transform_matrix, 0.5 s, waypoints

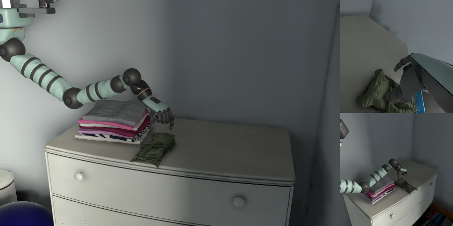R 744 -62 942, 6 0 -100, 99 -14 6, 40, tips 15 9 124, 24 84 126, 5 44 74, -11 40 66, -27 38 59. Base. Camera 1130 -1313 1447, -26 91 -32, 96 27 1
matrix: 0.142 0.988 0.058 0.744 0.990 -0.142 0.002 -0.062 0.010 0.057 -0.998 0.942; gripper: 0.040; thumb: 0.015 0.009 0.124; index: 0.024 0.084 0.126; middle: 0.005 0.044 0.074; ring: -0.011 0.040 0.066; little: -0.027 0.038 0.059
base: 0.000 0.000 0.000

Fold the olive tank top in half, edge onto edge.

matrix: 0.157 0.987 0.025 0.744 0.988 -0.157 0.005 -0.033 0.009 0.024 -1.000 0.900; gripper: 0.041; thumb: 0.016 0.008 0.124; little: -0.027 0.037 0.059
